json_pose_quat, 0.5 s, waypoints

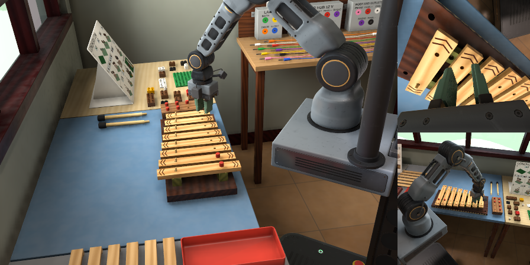R 522 -31 115, -1 -1 -100, -100 10 1, 26. Base. Camera -151 1102 805, 45 -73 -52, -86 -50 -5
{"arm": {"position": [0.522, -0.031, 0.115], "rotation": [0.005, 0.671, -0.741, -0.001], "gripper": 0.026}, "base": [0.000, 0.000, 0.000]}

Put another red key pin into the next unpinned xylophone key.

{"arm": {"position": [0.649, -0.188, 0.081], "rotation": [0.002, 0.668, -0.744, 0.001]}}
